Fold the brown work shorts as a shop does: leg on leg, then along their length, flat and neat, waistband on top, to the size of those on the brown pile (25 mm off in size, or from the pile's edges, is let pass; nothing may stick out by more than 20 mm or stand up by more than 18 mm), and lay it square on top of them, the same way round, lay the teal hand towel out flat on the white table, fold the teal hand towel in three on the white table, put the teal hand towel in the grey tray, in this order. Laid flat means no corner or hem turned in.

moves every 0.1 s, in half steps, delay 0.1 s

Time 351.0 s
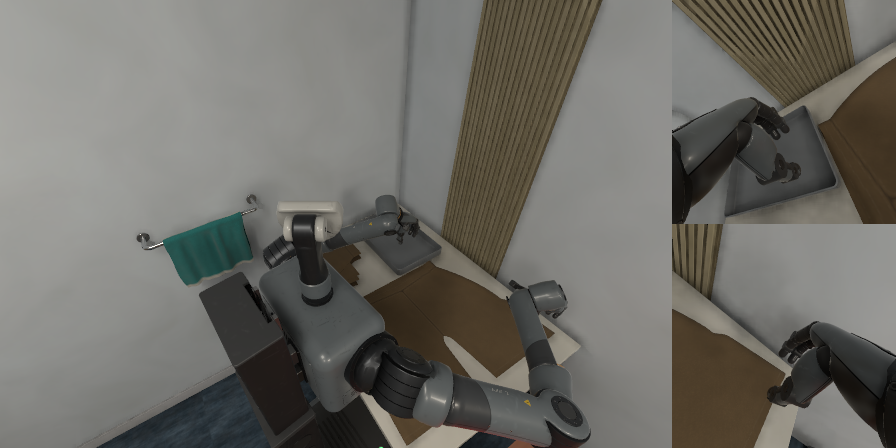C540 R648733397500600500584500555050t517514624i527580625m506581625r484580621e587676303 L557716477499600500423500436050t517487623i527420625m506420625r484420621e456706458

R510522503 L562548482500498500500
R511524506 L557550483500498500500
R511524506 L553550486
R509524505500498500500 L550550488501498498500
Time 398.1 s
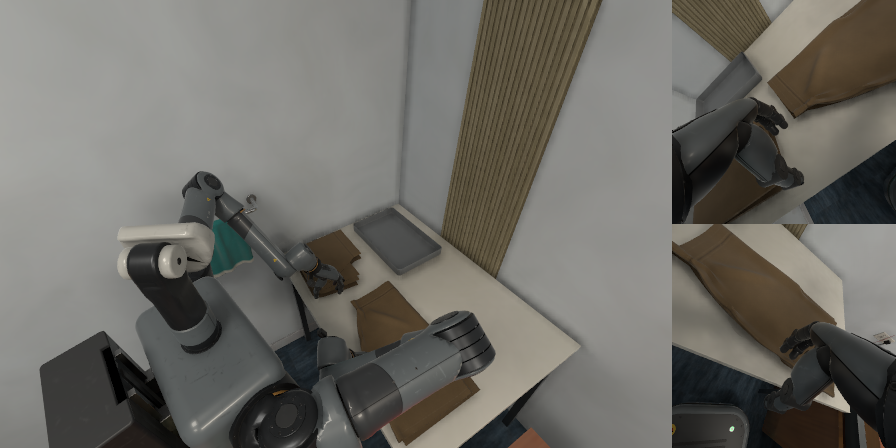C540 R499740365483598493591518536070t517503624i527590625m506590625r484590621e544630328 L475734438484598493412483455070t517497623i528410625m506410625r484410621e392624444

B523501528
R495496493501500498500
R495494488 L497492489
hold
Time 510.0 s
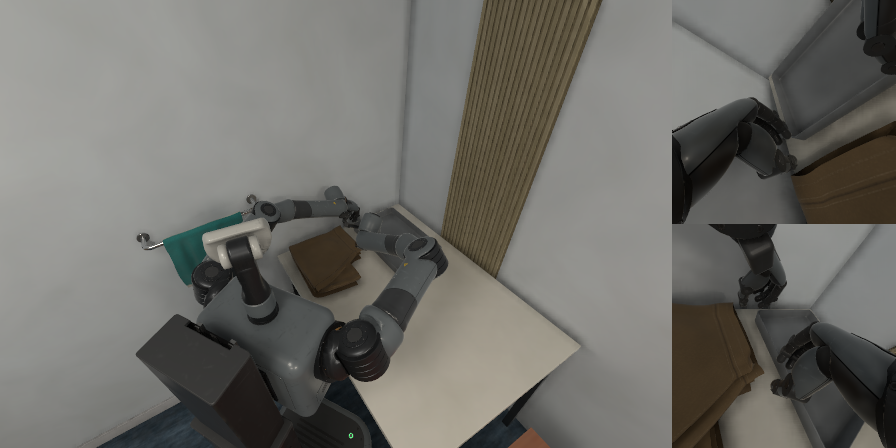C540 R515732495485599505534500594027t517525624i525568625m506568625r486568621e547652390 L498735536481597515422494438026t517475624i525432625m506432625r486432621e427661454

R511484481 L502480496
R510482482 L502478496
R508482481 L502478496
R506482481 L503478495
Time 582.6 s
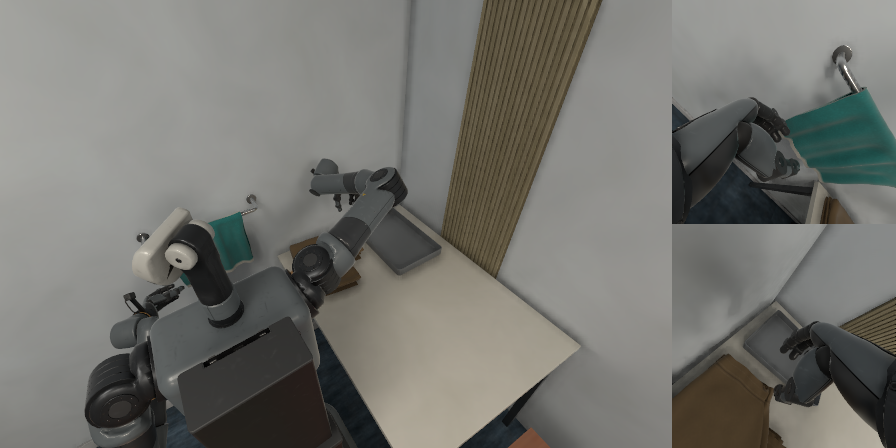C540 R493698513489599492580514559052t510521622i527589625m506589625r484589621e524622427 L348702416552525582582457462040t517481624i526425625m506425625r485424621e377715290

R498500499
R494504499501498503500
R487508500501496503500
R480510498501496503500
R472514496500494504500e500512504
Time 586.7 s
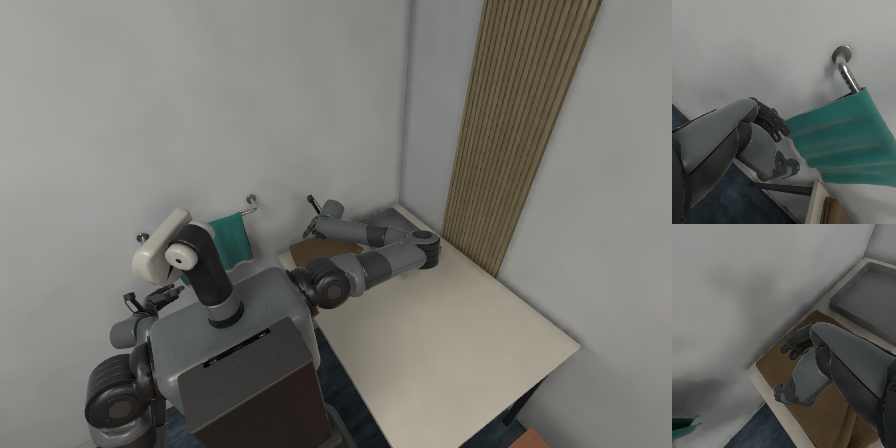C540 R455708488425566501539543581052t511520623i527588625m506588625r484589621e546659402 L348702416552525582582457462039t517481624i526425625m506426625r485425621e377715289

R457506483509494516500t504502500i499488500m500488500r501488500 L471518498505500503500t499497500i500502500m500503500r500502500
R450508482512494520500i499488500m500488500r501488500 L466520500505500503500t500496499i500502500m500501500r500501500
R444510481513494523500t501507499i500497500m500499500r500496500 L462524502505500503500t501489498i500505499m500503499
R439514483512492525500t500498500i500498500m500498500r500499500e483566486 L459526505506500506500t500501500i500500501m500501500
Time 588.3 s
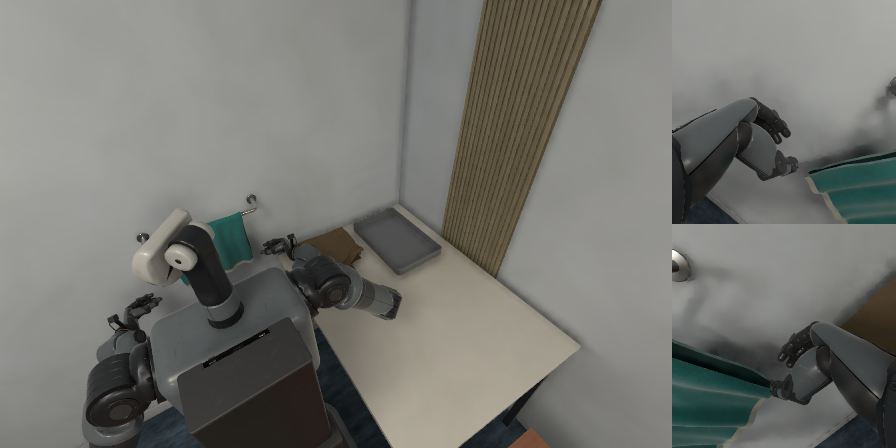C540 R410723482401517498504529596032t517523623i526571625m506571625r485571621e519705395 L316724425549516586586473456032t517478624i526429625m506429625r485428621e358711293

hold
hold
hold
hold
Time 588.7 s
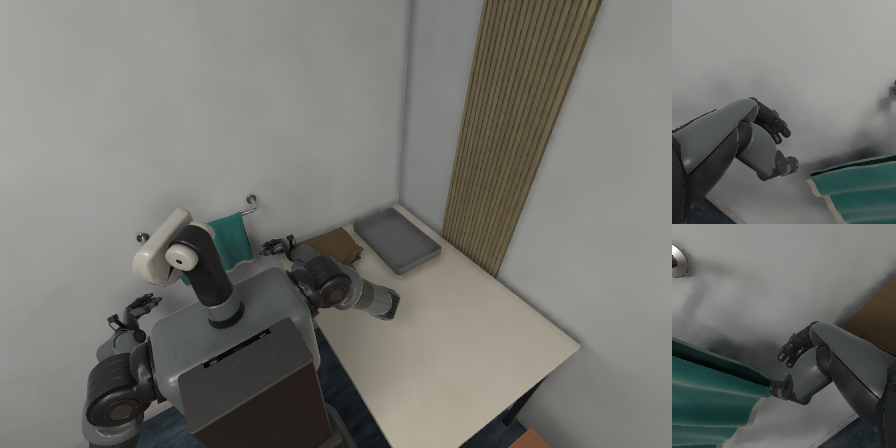C540 R410723482402517498503529596032t517523623i526571625m506571625r485571621e519705395 L316724425549516586586473456032t517478624i526429625m506429625r485428621e358711293

R498500499 L507500504502500501500
R495500497 L515502510505500503500
R491502495502500501500 L520504513507500504500
R488502493 L523504517506500506500
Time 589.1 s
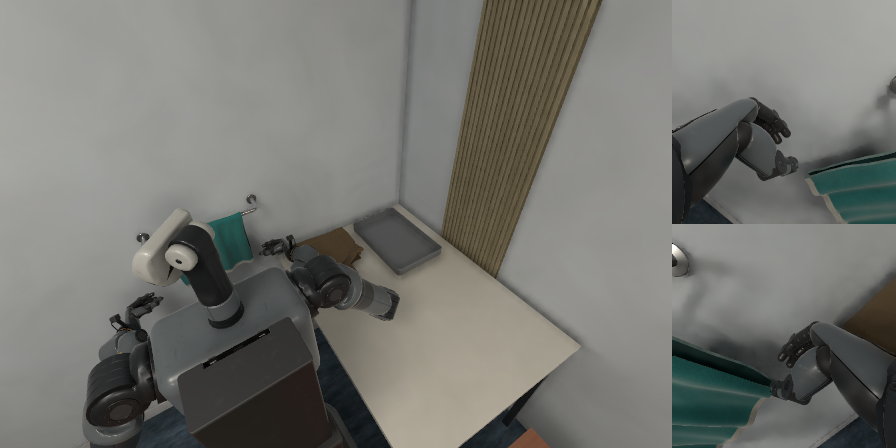C540 R409723481402517498503529596032t517523623i526571625m506571625r485571621e518706394 L318725426549514586586475455032t517478624i526429625m506429625r485428621e360712295

R487502491502500501500 L526504519506500506500
R487502491504500502500 L528504520507500504500
R487504491 L531504519509500505500
R487504491502500501500 L532506520509500505500
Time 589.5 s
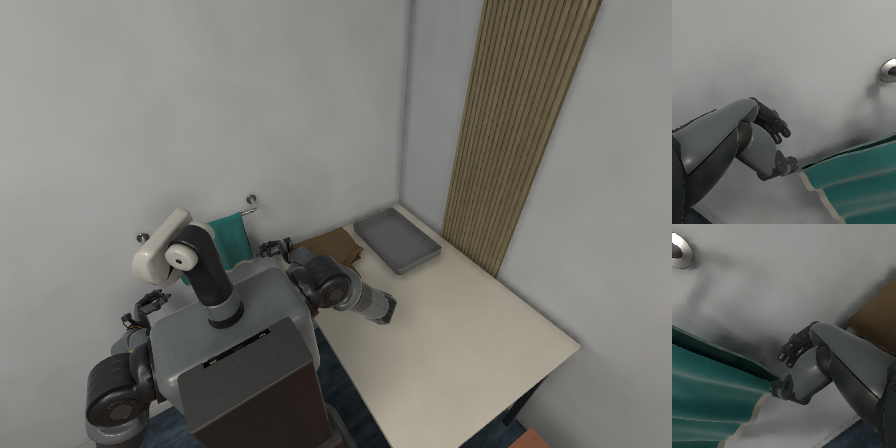C540 R407724480401517499503527596032t517523623i526571625m506571625r485571621e515708392 L323726430548512587587481454032t517478624i526429625m506429625r485428621e364715297

R485504490501500503500 L530506521509500505500
R487502491 L528504520509500505500
R487502491502500501500 L526504519507500504500
R489502492504500502500 L525504516507500504500
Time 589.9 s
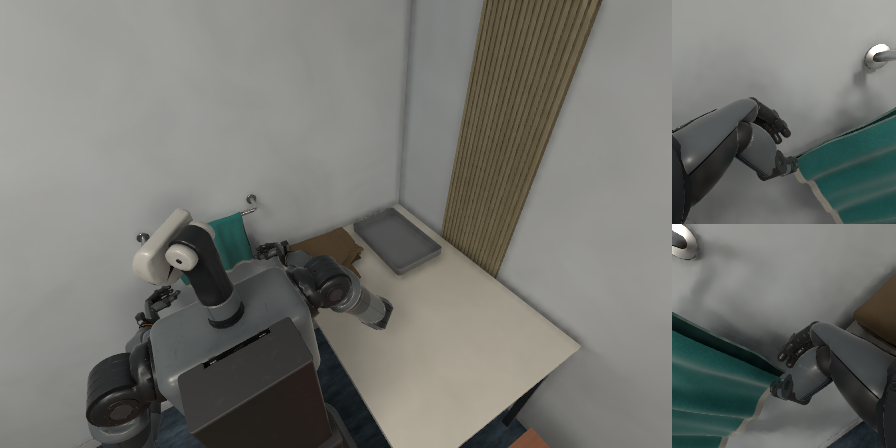C540 R404724477401515499503526596032t517523623i526571625m506571625r485571621e512711390 L330727435548508587587487453032t517478624i526429625m506429625r485428621e368716301

R490502493 L522504514505500503500
R493502496 L515502510505500503500
L511502506
R498500499 L504500502
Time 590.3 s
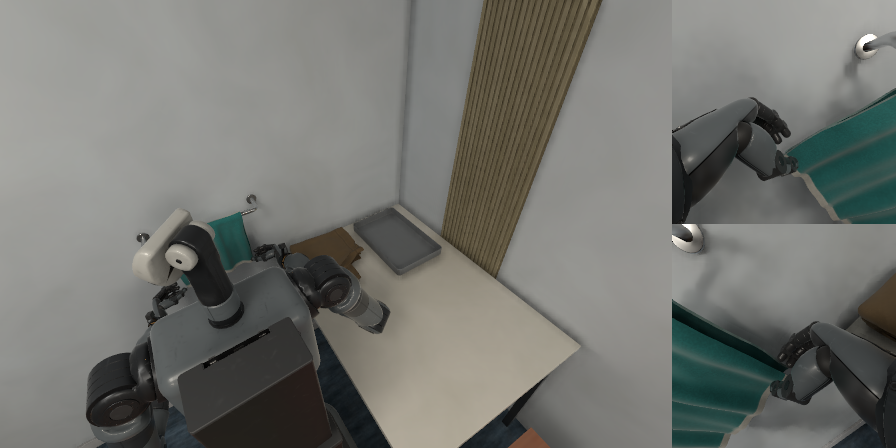C540 R402725476401515499503525597032t517523623i526571625m506571625r485571621e511712388 L334727438548506588588491452032t517478624i526429625m506429625r485428621e369717302

hold
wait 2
L500500500
R498500499 L502500501
R495500497 L504500505
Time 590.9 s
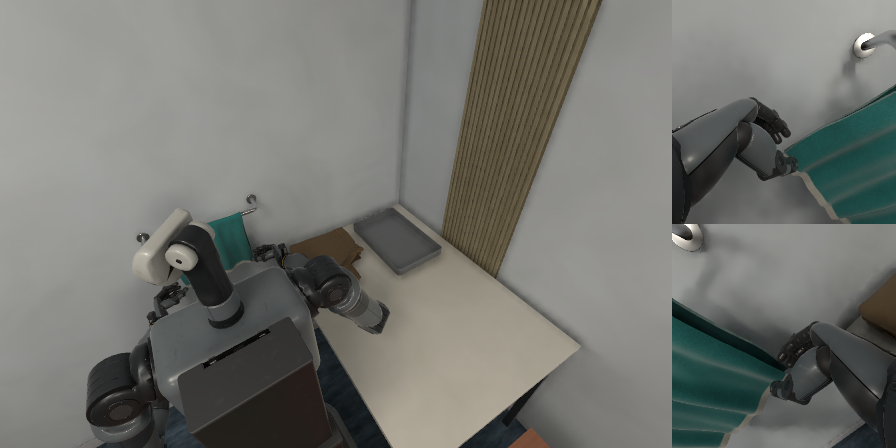C540 R401725476401515499503525597032t517523623i526571625m506571625r485571621e510712388 L334727438548505588588491452032t517478624i526429625m506429625r485428621e369717302

R492500493 L505500507
R490500493 L507500508
R490498493 L509500509
R488498493 L511500508
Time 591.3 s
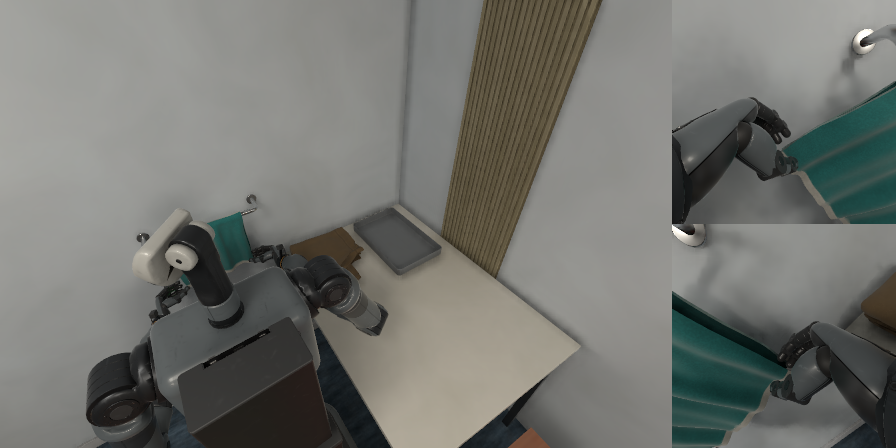C540 R399725475401515499503525597032t517523623i526571625m506571625r485571621e509713387 L336727440548505587587491452032t517478624i526429625m506429625r485428621e371718304

R489500492 L513500509
R489500492 L513500509
R489500492 L513498509
R488500493 L514500508
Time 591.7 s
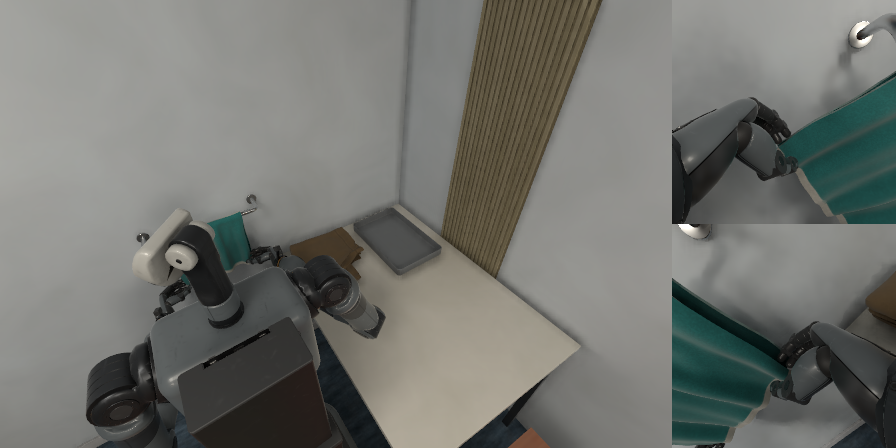C540 R397725473401515499503525597032t517523623i526571625m506571625r485571621e506714386 L339727442548505587587491452032t517478624i526429625m506429625r485428621e374719306

R489500494 L515502506
R492500493 L513502505
R492500493 L511500504
R494500494 L510500503
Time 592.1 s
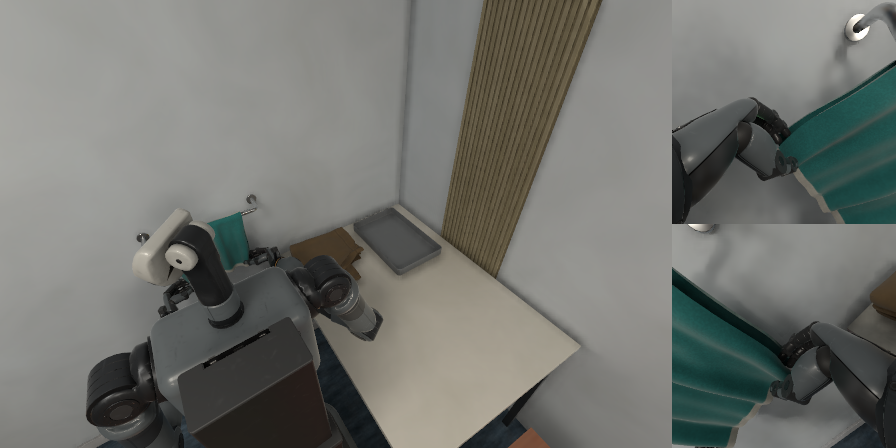C540 R395725472401515499503525597032t517523623i526571625m506571625r485571621e505715384 L342728443548506587587491452032t517478624i526429625m506429625r485428621e377719307

R496500498 L508500502
hold
hold
hold
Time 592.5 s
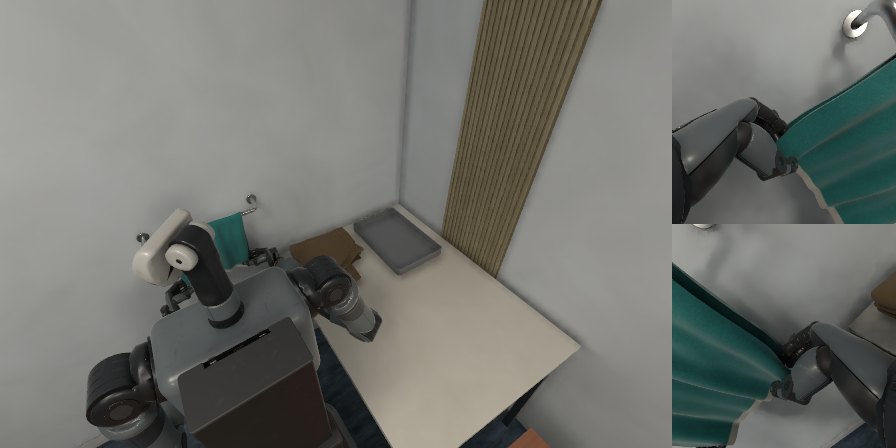C540 R395725471401515499503525597032t517523623i526571625m506571625r485571621e504715384 L343728443548506587587491452032t517478624i526429625m506429625r485428621e378719308

hold
hold
L498498499
hold
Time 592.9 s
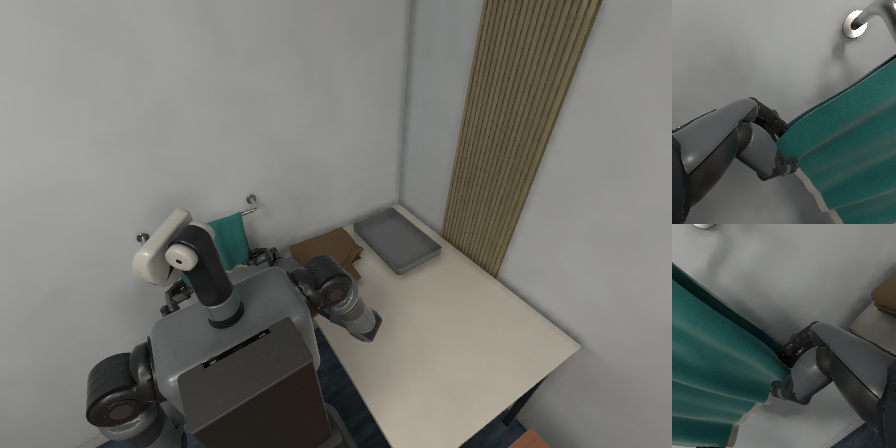C540 R395725471401515499503525597032t517523623i526571625m506571625r485571621e504715384 L343727443548506587587491452032t517478624i526429625m506429625r485428621e378719308

L498500499
hold
hold
hold
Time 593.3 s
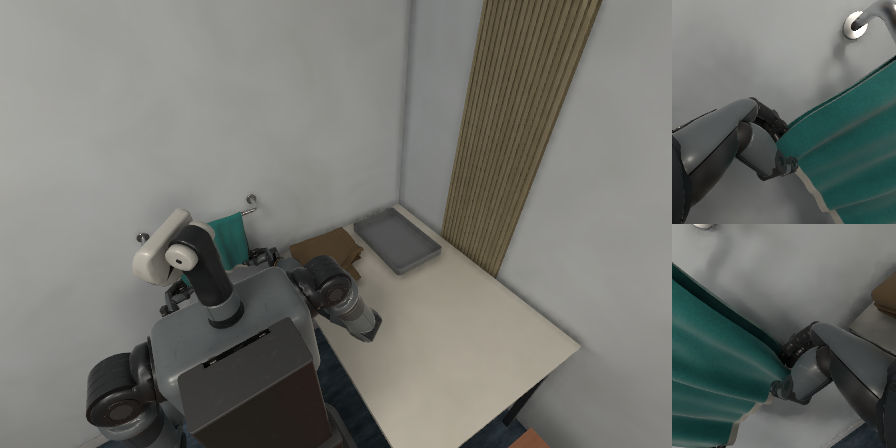C540 R395725471401515499503525597032t517523623i526571625m506571625r485571621e504715384 L343727443548506587587491452032t517478624i526429625m506429625r485428621e378719308

hold
hold
hold
R503500504502500501500 L499500502
R505500507504498502500 L498500504
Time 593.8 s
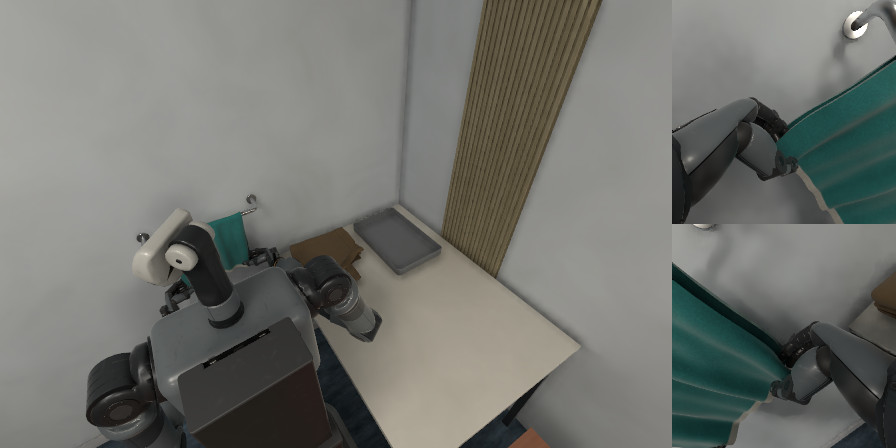C540 R395725472401514499503525597032t517523623i526571625m506571625r485571621e504715384 L342728443548506587587491452032t517478624i526429625m506429625r485428621e378719308

R503502511505498503500 L498500504
R503502511505496503500 L500500504
R502500508504496505500 L500500504
R501500507504498505500 L500498504
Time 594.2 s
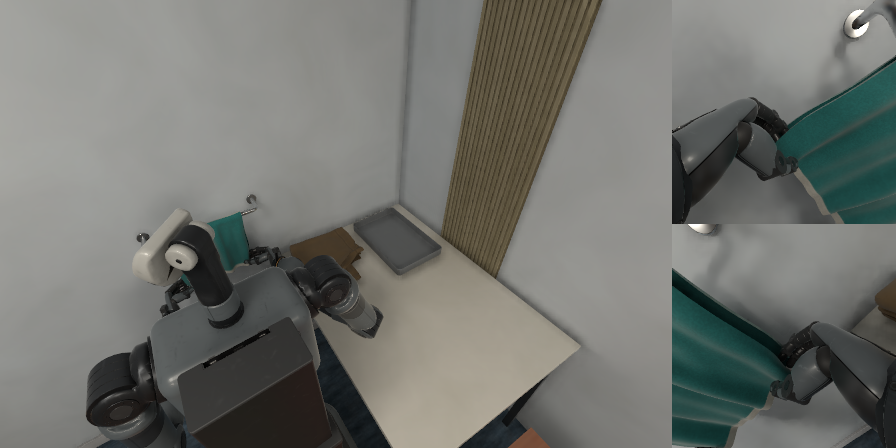C540 R395725474401512497500521598032t517523623i526571625m506571625r485571621e506714387 L342728444548506587587491452032t517478624i526429625m506429625r485428621e377719309

R498500504504498502500 L503498504
R495500502502498501500 L504500502
R490500497 L505500503
R488500493 L505500503
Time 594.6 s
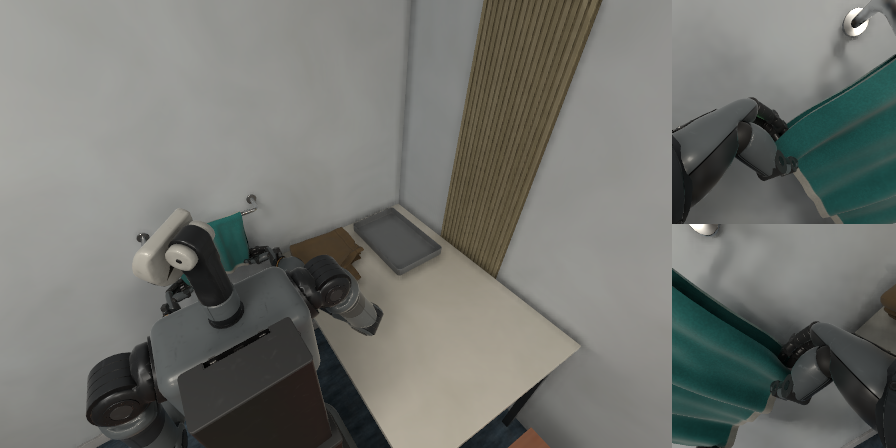C540 R394725474401511496498520598032t517523623i526571625m506571625r485571621e505714388 L343727445548506587587491452032t517478624i526429625m506429625r485428621e378719309

R489498492 L505500503
R490498493 L504500500
hold
hold
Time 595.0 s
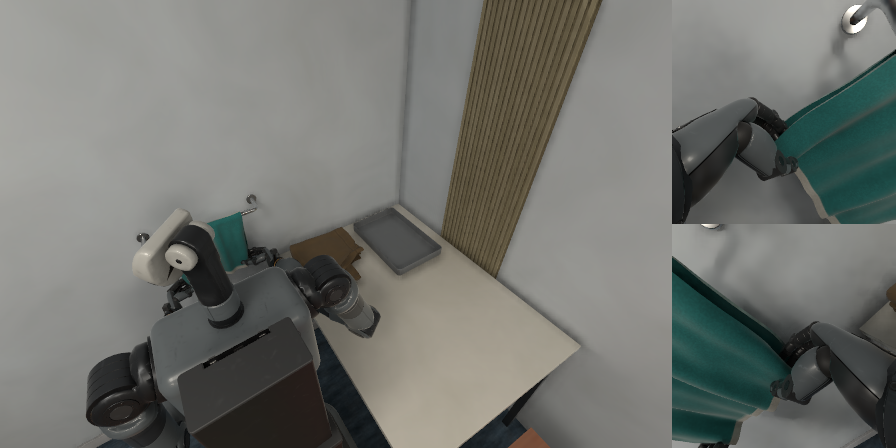C540 R392725473401511496498520598032t517523623i526571625m506571625r485571621e503715387 L344727445548506587587491452032t517478624i526429625m506429625r485428621e379720310

hold
hold
hold
hold
hold
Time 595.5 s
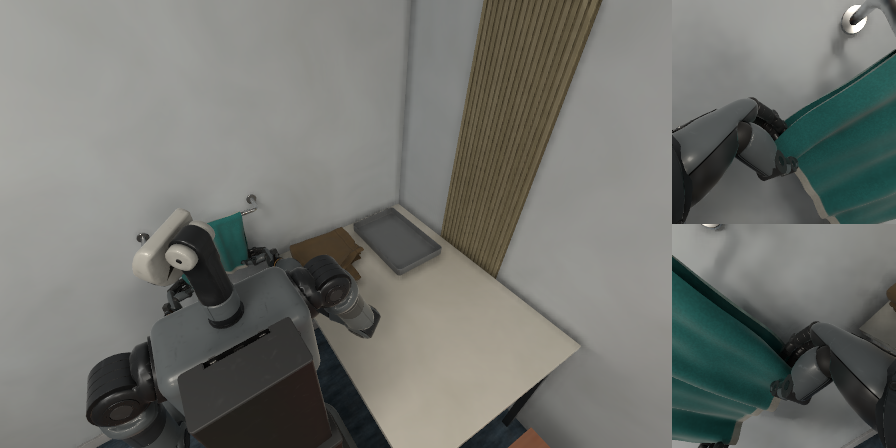C540 R392725473401511496498520598032t517523623i526571625m506571625r485571621e503715387 L344727445548506587587491452032t517478624i526429625m506429625r485428621e379720310

hold
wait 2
Rt500495500i500504500m500504500r500504500 Lt500495500i499506500m500504500r500505500
R501500503t500490500i501510500m500510500r499510500 Lm500505500
Lt500495500i499507500m500505500r500505500
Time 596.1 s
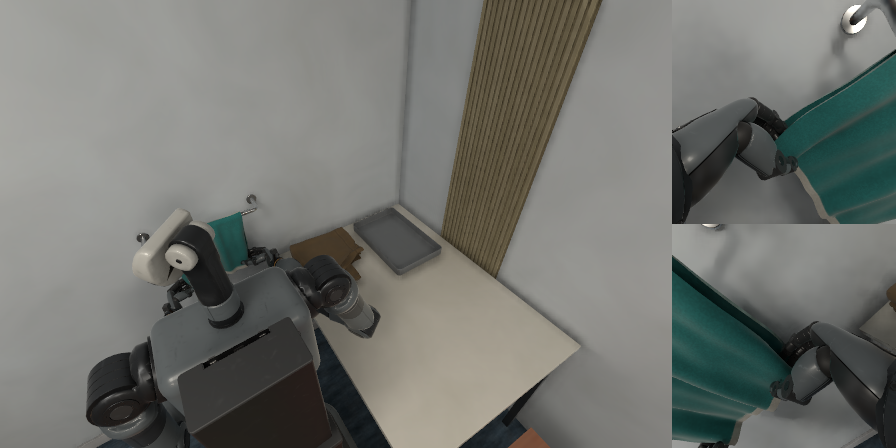C540 R392725473401511496498520598041t517518624i526575625m506575625r485576621e503715387 L344727445548506587587491452025t517474624i525433625m506432625r486432621e379720310

R501500503 Lt500496500i499507500m500505500r500505500
R503500504 Lt499496500i499507500m500505500r500505500
R502500505 Lt499496500i499507499m500505500r500505500
R502500505 Lt500496500i499507499m500505500r500505500
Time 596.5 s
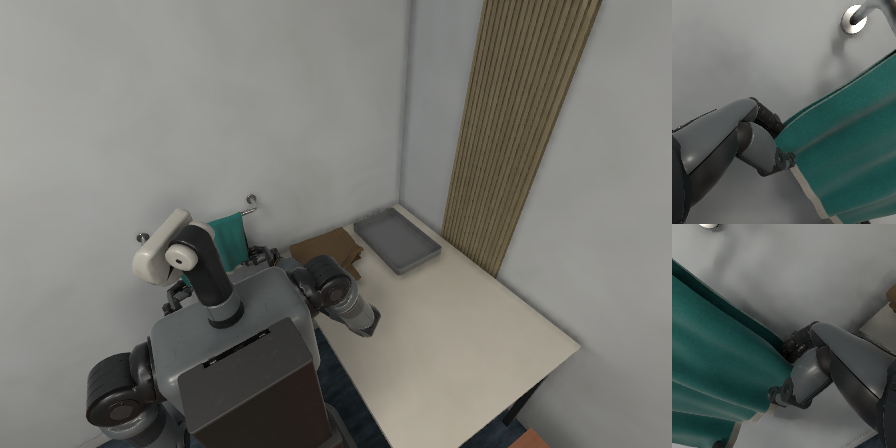C540 R393725474401511496498520598052t517513623i527581625m506581625r484581621e504715388 L344727445548506587587491452013t517469624i525441625m506438625r486438621e379720310

R502498505 Lt500495500i499506500m500505500r500505500
Lt500495500i500505500m500505500r500505500
R503498504 Lt500495500i499506500m500505500r500505500
R503500504 Lt500495500i499506499m500505500r500505500
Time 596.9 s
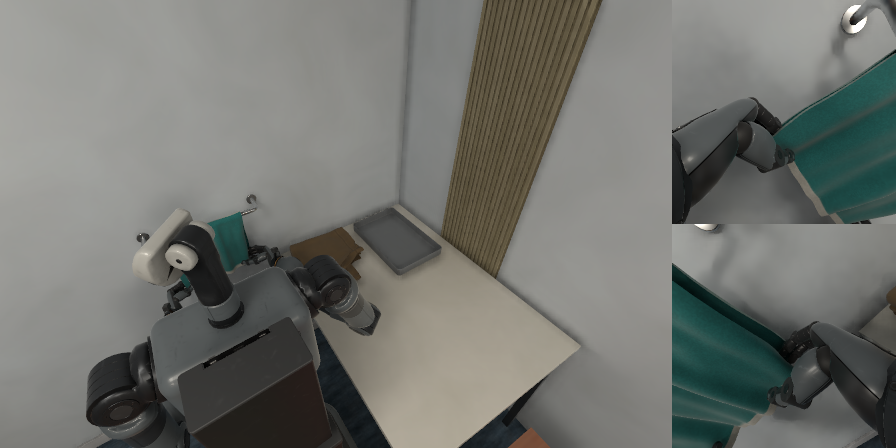C540 R393725475401511496498520598052t517513623i527581625m506581625r484581621e504714389 L344727445548506587587491452002t517465624i524447625m506445625r487444621e379720310

R502500505 Lt500494500m500505500r500505500
Lt500492499m500506499r500506500
Lt500495499i500503499m500502499r500505500
R502500501 Lt502481494i499512496m500506497
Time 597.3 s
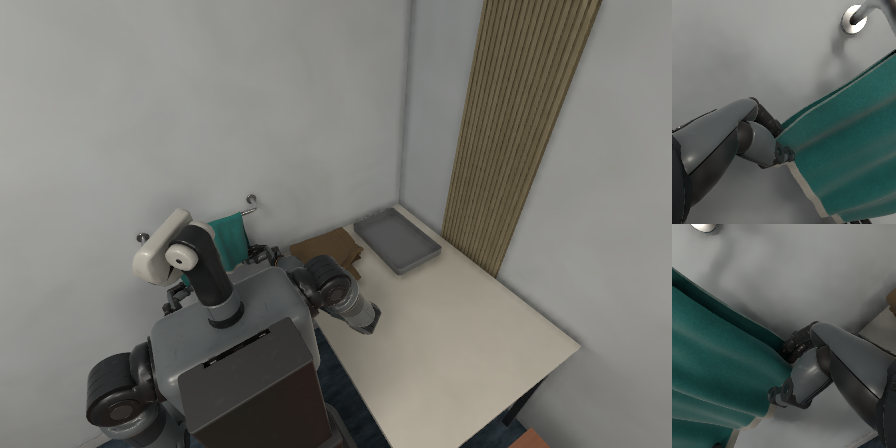C540 R393725475401511496498520598052t517513623i527581625m506581625r484581621e504714390 L344727445548506587587491452000t516464625i524448625m506447626r487451621e379720310

Lt504467486i498519492m500510495
Lt506458478i498524488m500513493
Li498524488m500513493
hold
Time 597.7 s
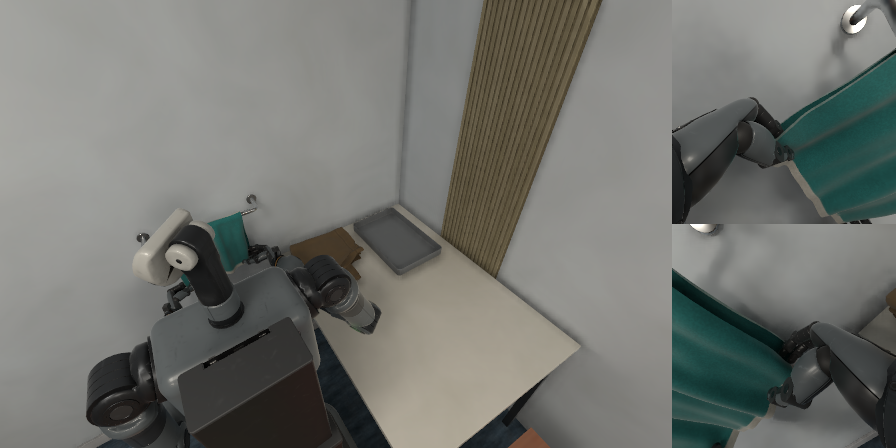C540 R394725476401511496498520598052t517513623i527581625m506581625r484581621e504714390 L344727445548506587587491452000t517462625i524449625m506448625r487452621e379720310

hold
hold
hold
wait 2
L504498493498500499500
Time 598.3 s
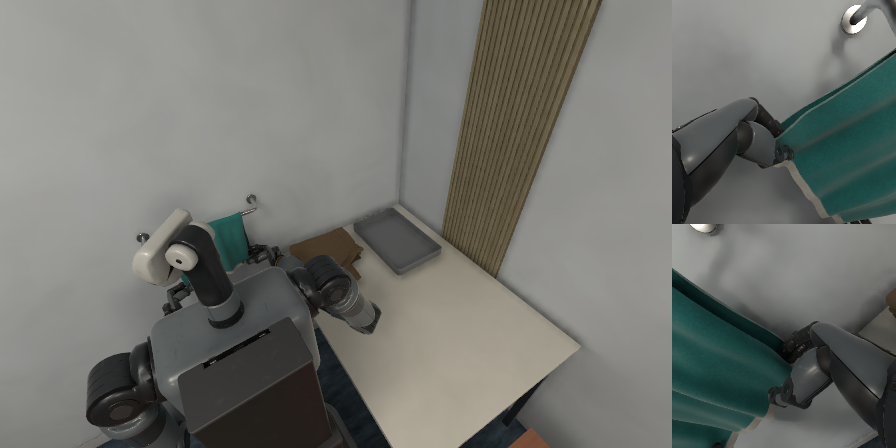C540 R394725476401511496498520598052t517513623i527581625m506581625r484581621e504714390 L344727445548506587587491452000t517462624i524449625m506448625r487452621e379720310

L506496485495500497500
L506494476493500496500
L507492470493500496500
L508492468492500493500e517496473
